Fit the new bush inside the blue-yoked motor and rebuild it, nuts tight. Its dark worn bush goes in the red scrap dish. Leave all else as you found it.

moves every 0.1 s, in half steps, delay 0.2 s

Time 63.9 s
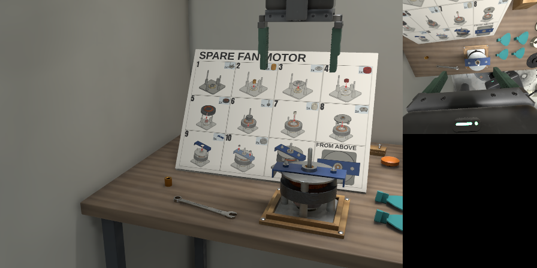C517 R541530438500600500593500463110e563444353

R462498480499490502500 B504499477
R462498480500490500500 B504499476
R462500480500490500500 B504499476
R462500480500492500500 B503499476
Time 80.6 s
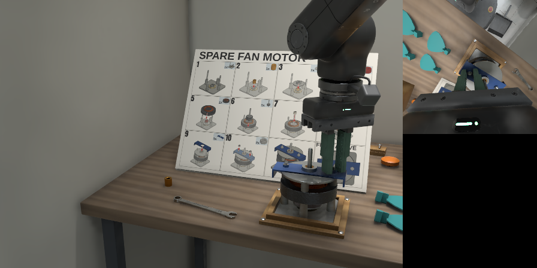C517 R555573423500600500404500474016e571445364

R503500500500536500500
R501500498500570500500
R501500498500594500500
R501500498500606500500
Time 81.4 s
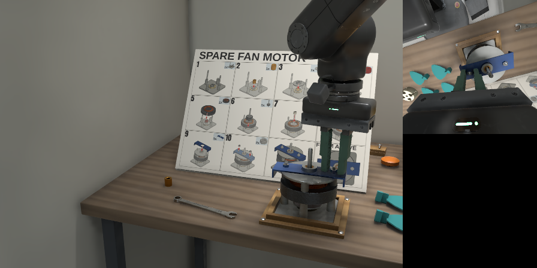C517 R556573423500600500423500564018e571445364

R500500500500610500500
R501500498500610500500
R501500498500610500500
R501500498500610500500
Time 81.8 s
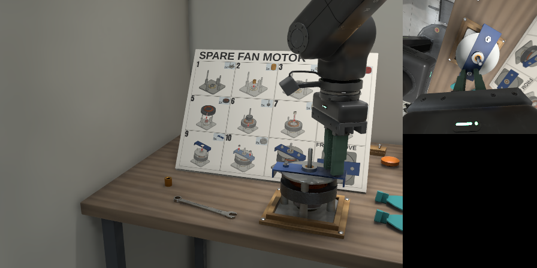C517 R555573423500600500486500599018e571445364

R502500501500610500500
R502498501500610500500
R501498498500610500500
R501500498500610500500
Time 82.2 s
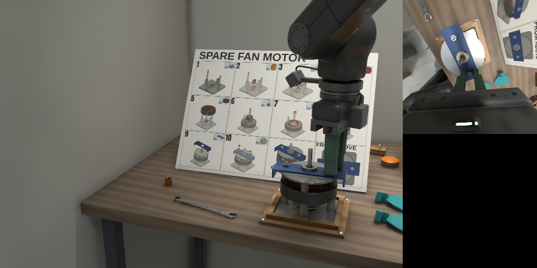C517 R556573423500600500571500570018e571445364

R501500498500612500500
R500500500500612500500
R500500500500610500500
R501500498499610502500
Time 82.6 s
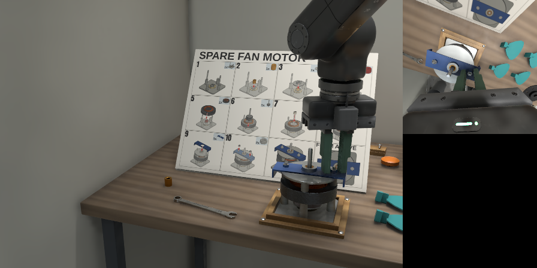C517 R556573423500600500600500494018e571445363

R501498498502610501500
R503498500500610500500
R501500498500610500500
R500500500500608500500
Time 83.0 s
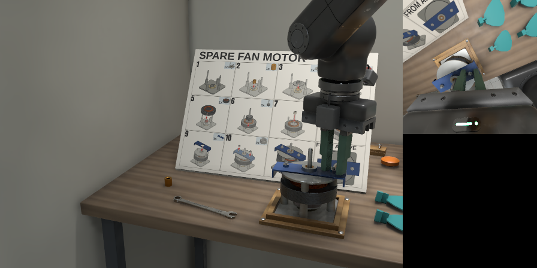C517 R555572423500600500563500422018e571445363

R500498500500600500500
R501500498500586500500
R501500498500550500500
R501500498502516501500
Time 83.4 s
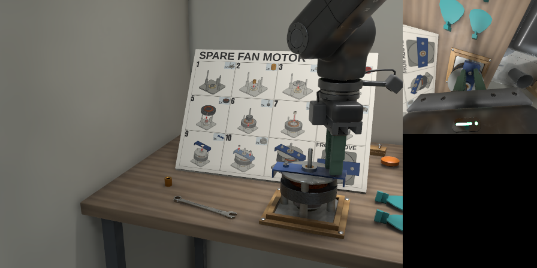C517 R555572423500600500498500400018e571445364

hold
R503498500500500500482
R502498501
R500500500
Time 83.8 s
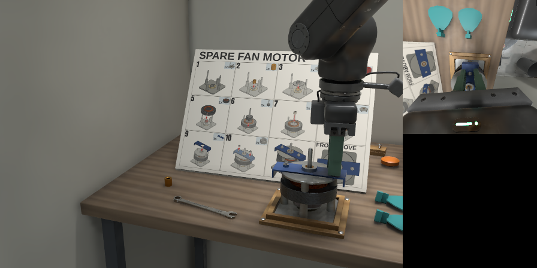C517 R556573423500600500476500403018e571445363

hold
hold
hold
hold
hold
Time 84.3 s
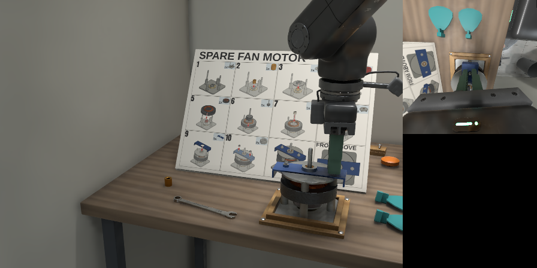C517 R556573423500600500476500403009e571445363

R500500500500464500500
R500500500500426500500
R500500500500406500500
R500500500500396500500
R500500500500390500500
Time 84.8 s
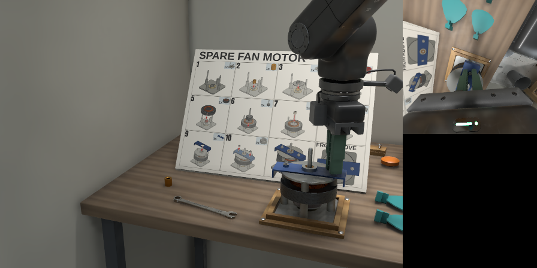C517 R556572423500600500512500401009e571445363

R500500500500390500500
R500500500500390500500
R500500500500390500500
R500500500500390500500
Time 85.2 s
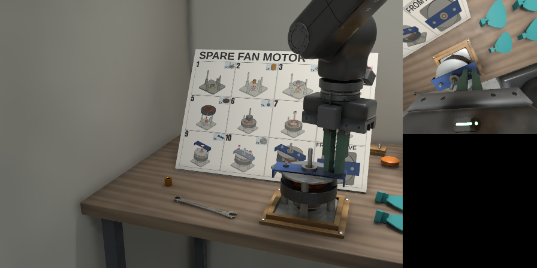C517 R556572423500600500574500433009e571445363

R500500500500390500500
R500500500500390500500
R500500500500388500500
R500500500500388500500
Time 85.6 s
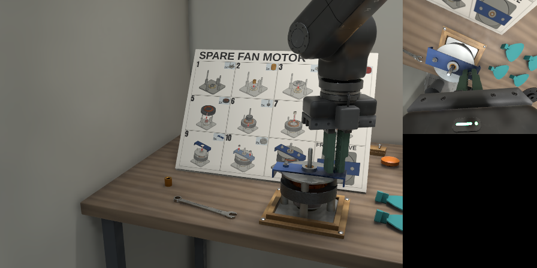C517 R556572423500600500598500520009e571445363

R500500500500390500500
R500500500500390500500
R500500500500390500500
R500500500500390500500
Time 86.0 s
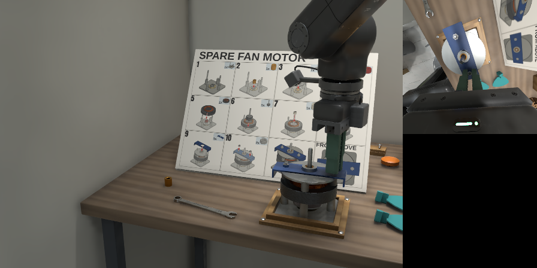C517 R556572423500600500551500586009e571445363

R500500500500390500500
R500500500500390500500
R500500500500390500500
R500500500500390500500
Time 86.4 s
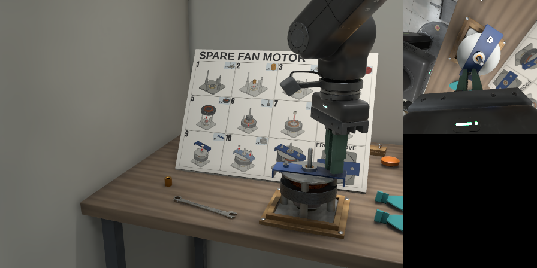C517 R556572423500600500480500598009e571445363

R500500500500390500500
R500500500500390500500
R500500500500390500500
R500500500500400500500
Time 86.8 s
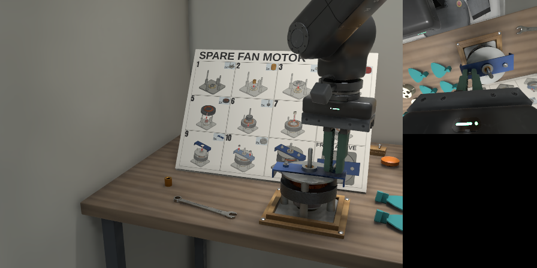C517 R556572423500600500414500552009e571445363

R500500500500416500510
R500500500500450500509
R500500500500482500500
hold
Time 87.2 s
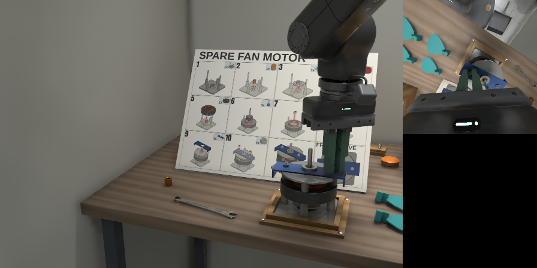C517 R556572423500600500403500476009e571445363

R501500498500506500500
R501500498500536500500
R501498498500570500500
R501498498500594500500
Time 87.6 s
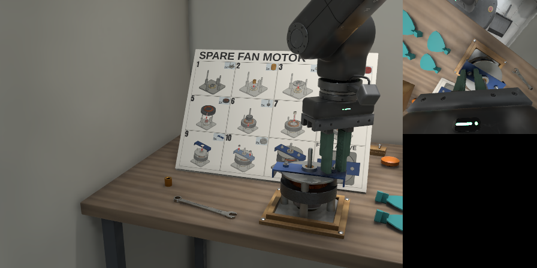C517 R555572423500600500403500477018e571445363

R503500500500606500500
R503500500500610500500
R500500500500610500500
R500500500500610500500
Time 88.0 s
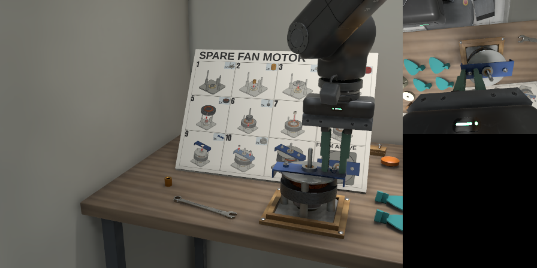C517 R556572423500600500412501547018e571445363

R501500498500610500500
R501498498500610500500
R501498498500610500500
R500500500500610500500
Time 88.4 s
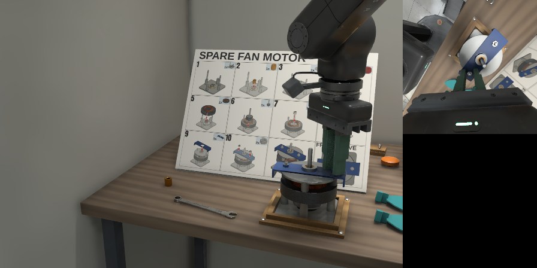C517 R556572423500600500475500597018e571445364

R500500500500610500500
R501500498500610500500
R501500498500610500500
R501500498500610500500
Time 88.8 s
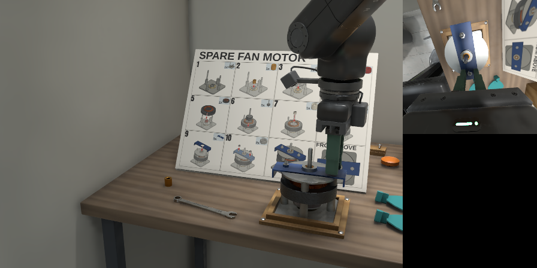C517 R555572423500600500555500583018e571445363

R500500500500610500500
R503498500500610500500
R503498500500612500500
R501500498500612500500
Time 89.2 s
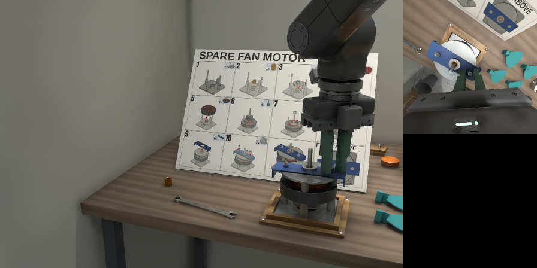C517 R555572423500600500599500515018e571445363

R500500500500610500500
R500500500502610501500
R501500498502610501500
R501500498500610500500
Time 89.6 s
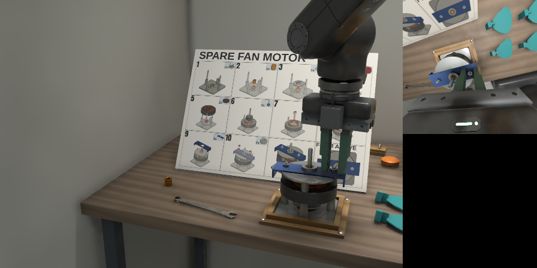C517 R555572423500600500577500437018e571445363

R500498500500608500500
R500498500500600500500
R501500498500584500500
R503500500500550500500
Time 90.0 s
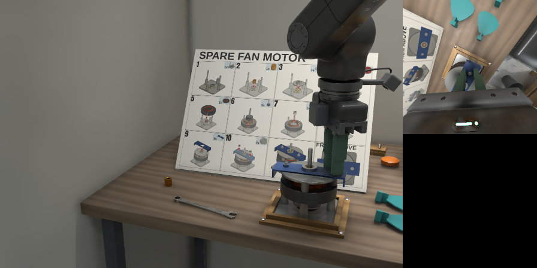C517 R555572423500600500507500400018e571445363

R503500500500518500500
hold
R501500498502500501482
hold
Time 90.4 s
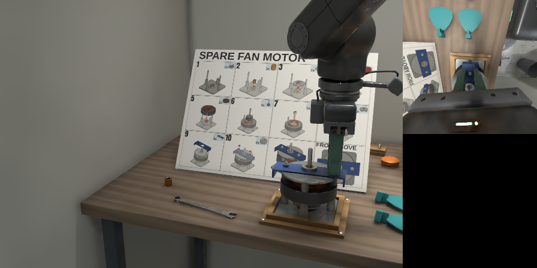C517 R556572423501600500476500403018e571445363

hold
R500498500
hold
hold
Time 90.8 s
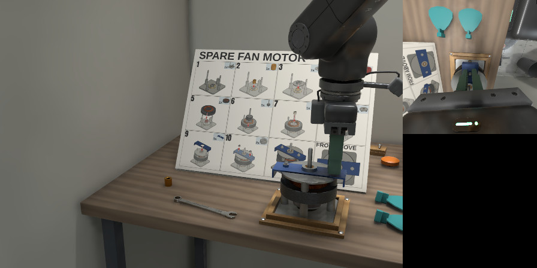C517 R556572423500600501475501403009e571445363

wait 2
R500498500500464500500
R500498500500426500500
R500498500500404500500
R500498500500394500500
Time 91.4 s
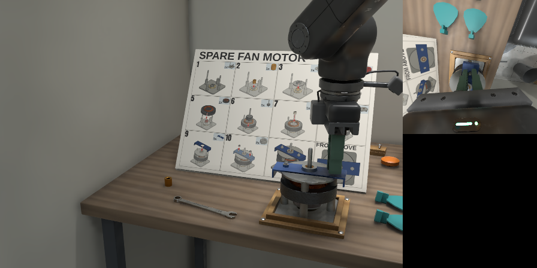C517 R556572423500600500494500400009e571445363

R500498500500392500500
R500498500500390500500
R500498500500390500500
R500498500500390500500
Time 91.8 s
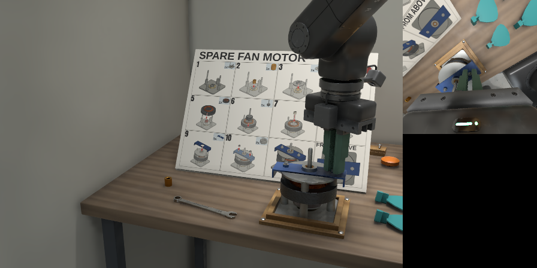C517 R556572423500600500567500425009e571445363

R500498500500390500500
R500498500500390500500
R501498498500390500500
R501498498500390500500
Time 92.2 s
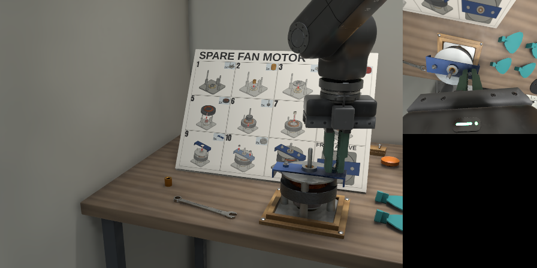C517 R556572423500600500599500489009e571445363

R501498498500388500500
R501498498502388501500
R501498498502390501500
R501498498500390500500
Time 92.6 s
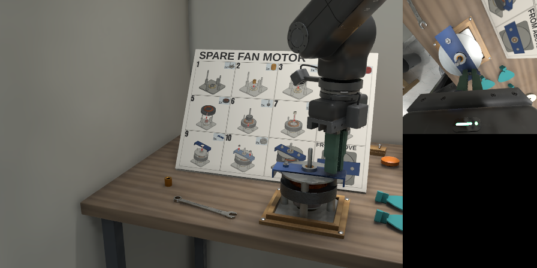C517 R556572423500600500567500574009e571445364

R501498498500390500500
R500498500500390500500
R500498500500390500500
R500498500502390501500
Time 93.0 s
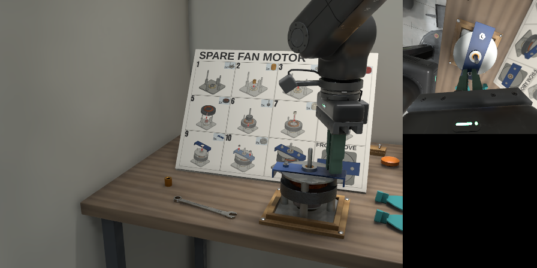C517 R556572423500600500491500600009e571445363

R500498500502390501500
R500498500502390501500
R500498500502390501500
R500498500502392501500
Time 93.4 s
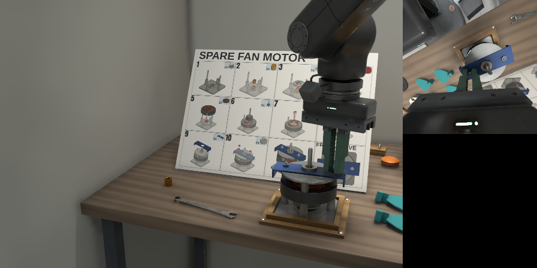C517 R556572423500600500427500568009e571445363

R500498500502400501500
R500498500500414500510
R500498500500450500509
R500498500502482501500
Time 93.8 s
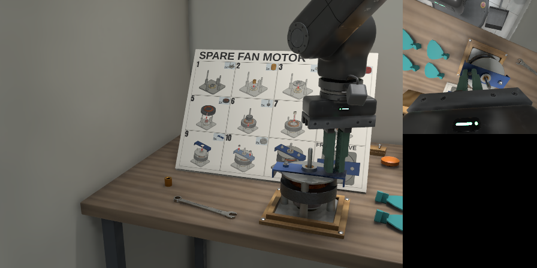C517 R556572423501600500401500487009e571445363

hold
R501500498500508500500
R503500500499538502500
R503500500499570502500
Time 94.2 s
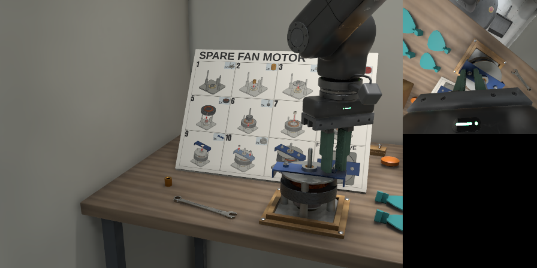C517 R555572423500600500404500472018e571444363

R501500498500594500500
R501500498500604500500
R501500498500608500500
R501500498500610500500
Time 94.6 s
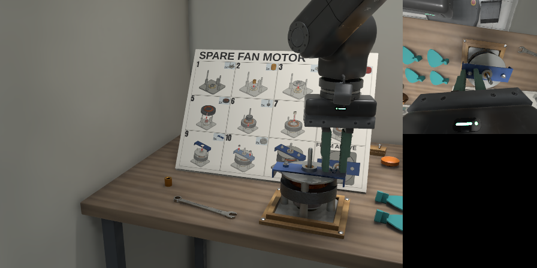C517 R556572423500600500402500518018e571445363

R500498500500610500500
R500498500500610500500
R501500498500612500500
R501500498500612500500
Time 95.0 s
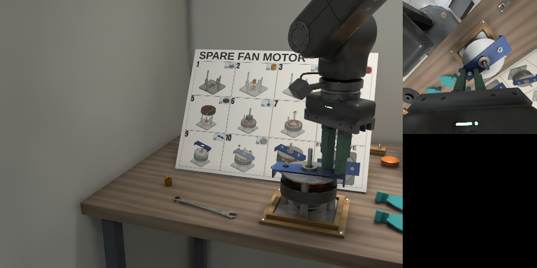C517 R556572423500600500446500584018e571444363

R500500500499610502500
R500500500499610502500
R503500500498610499500
R501498498498610499500
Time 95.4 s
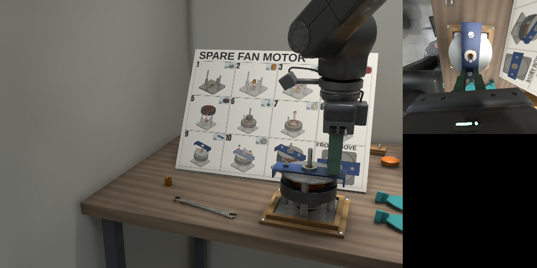C517 R555572423500600500537500593018e571445363

R500498500500610500500
R501500498502610501500
R501500498500610500500
R501500498500610500500
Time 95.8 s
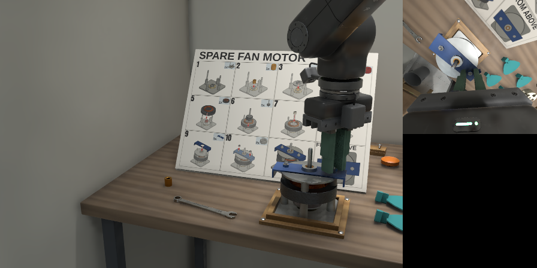C517 R555572423500600500589500545018e571445363

R500500500500610500500
R501498498500610500500
R503498500500610500500
R502500501500610500500
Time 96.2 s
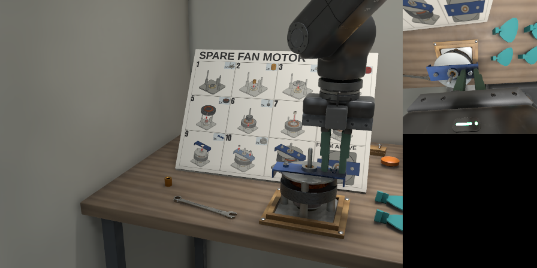C517 R555572423500600500593500464018e571445363

R500500500502610501500
R501500498502610501500
R501498498500600500500
R501500498500584500500
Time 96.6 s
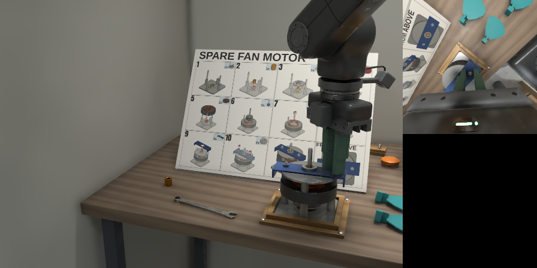C517 R555572423500600500526500404018e571445363

R500500500500550500500
R501500498500518500500
hold
R501498498500500500482
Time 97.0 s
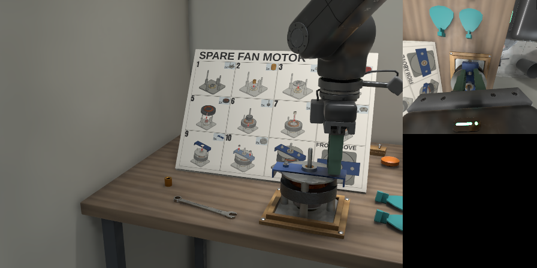C517 R555572423500600500476500403018e571445363

hold
hold
hold
hold
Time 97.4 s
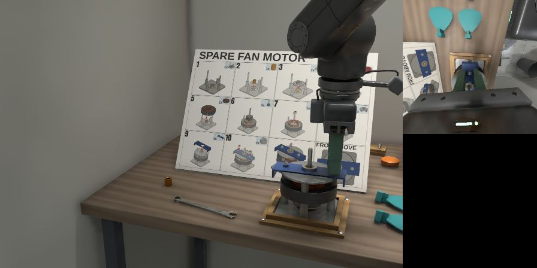C517 R556572423501600500476500403009e571445363

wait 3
R500500500500468500500
R500500500500432500500
R500500500500410500500
R500500500499398502500
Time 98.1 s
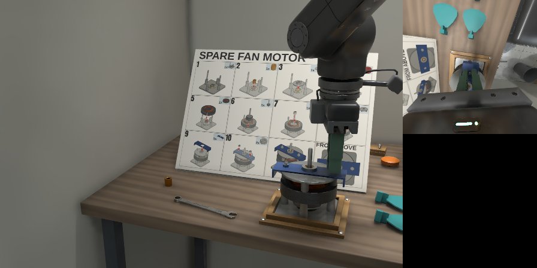C517 R556572423501600500492500400009e571445363

R500500500499392502500
R500500500500390500500
R500500500500388500500
R500500500500390500500
